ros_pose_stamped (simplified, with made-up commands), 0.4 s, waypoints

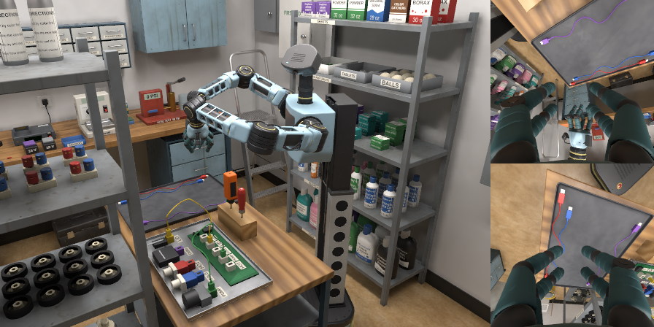R 550 -152 211, 13 19 -97, -68 73 5, 25, tips 19 -21 131, 19 21 131, -19 21 131, -19 -21 131. L 511 96 298, 0 -47 -88, 100 -1 0, 47, tips 19 32 131, 19 -32 131, -19 -31 131, -19 32 131. Base. Camera 444 1620 884, -7 -91 -40, -100 9 -2
right_pose: {position: {x: 0.5495, y: -0.1520, z: 0.2106}, orientation: {x: -0.363, y: 0.925, z: 0.065, w: 0.094}}
right_gripper: {position: 0.0254}
right_thumb: {thumb_x: 0.0189, thumb_y: -0.0207, thumb_z: 0.1312}
right_index: {index_x: 0.0186, index_y: 0.0209, index_z: 0.1307}
right_middle: {middle_x: -0.0186, middle_y: 0.0209, middle_z: 0.1312}
right_ring: {ring_x: -0.0186, ring_y: -0.0206, ring_z: 0.1307}
left_pose: {position: {x: 0.5111, y: 0.0958, z: 0.2977}, orientation: {x: 0.690, y: 0.682, z: -0.173, w: 0.171}}
left_gripper: {position: 0.0471}
left_thumb: {thumb_x: 0.0190, thumb_y: 0.0316, thumb_z: 0.1313}
left_index: {index_x: 0.0186, index_y: -0.0317, index_z: 0.1310}
left_middle: {middle_x: -0.0186, middle_y: -0.0314, middle_z: 0.1309}
left_ring: {ring_x: -0.0186, ring_y: 0.0316, ring_z: 0.1311}
base: {forward: 0.0000, left: 0.0000, turn_left: 0.000}

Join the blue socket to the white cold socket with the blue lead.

right_pose: {position: {x: 0.5513, y: -0.1551, z: 0.0471}, orientation: {x: -0.231, y: 0.972, z: 0.009, w: 0.042}}
right_gripper: {position: 0.0258}
right_thumb: {thumb_x: 0.0188, thumb_y: -0.0208, thumb_z: 0.1315}
right_index: {index_x: 0.0186, index_y: 0.0209, index_z: 0.1315}
right_middle: {middle_x: -0.0186, middle_y: 0.0214, middle_z: 0.1315}
right_ring: {ring_x: -0.0186, ring_y: -0.0215, ring_z: 0.1315}
left_pose: {position: {x: 0.5109, y: 0.0961, z: 0.2974}, orientation: {x: 0.690, y: 0.682, z: -0.173, w: 0.171}}
left_gripper: {position: 0.0477}
left_thumb: {thumb_x: 0.0190, thumb_y: 0.0319, thumb_z: 0.1314}
left_index: {index_x: 0.0186, index_y: -0.0321, index_z: 0.1310}
left_middle: {middle_x: -0.0186, middle_y: -0.0318, middle_z: 0.1309}
left_ring: {ring_x: -0.0186, ring_y: 0.0321, ring_z: 0.1312}
base: {forward: -0.0001, left: 0.0002, turn_left: 0.000}
